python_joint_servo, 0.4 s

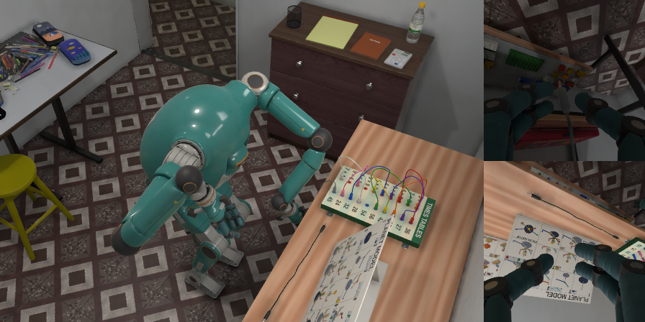R joints 14 90 70 118 111 -108 -81, 366 -397 1080, 46 21 -86, -49 87 -4, 22, tips 0 -20 145, 12 19 146, -12 19 146. L joints 104 18 -130 95 -129 75 -116, 419 135 518, 41 42 -81, -50 84 19, 22, tips 0 20 145, 12 -19 147, -12 -19 147. Torso joints 357. Base. Camera 768 -1097 2193, -33 61 -72, 88 48 0
right.servo_j([0.238, 1.563, 1.227, 2.065, 1.937, -1.884, -1.411])
right.gripper.move(0.022)
right.move_thumb(0.000, -0.020, 0.145)
right.move_index(0.012, 0.019, 0.146)
right.move_middle(-0.012, 0.019, 0.146)
left.servo_j([1.821, 0.310, -2.275, 1.666, -2.250, 1.313, -2.024])
left.gripper.move(0.022)
left.move_thumb(0.000, 0.020, 0.145)
left.move_index(0.012, -0.019, 0.147)
left.move_middle(-0.012, -0.019, 0.147)
torso.move(0.357)
base.move(0.000, 0.000, 0.000)

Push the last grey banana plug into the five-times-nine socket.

right.gripper.move(0.023)
right.move_thumb(0.000, -0.020, 0.146)
right.move_middle(-0.012, 0.018, 0.146)
left.servo_j([1.807, 0.335, -2.261, 1.665, -2.272, 1.319, -2.042])
left.gripper.move(0.008)
left.move_thumb(0.000, 0.012, 0.146)
left.move_index(0.012, -0.012, 0.147)
left.move_middle(-0.012, -0.010, 0.147)
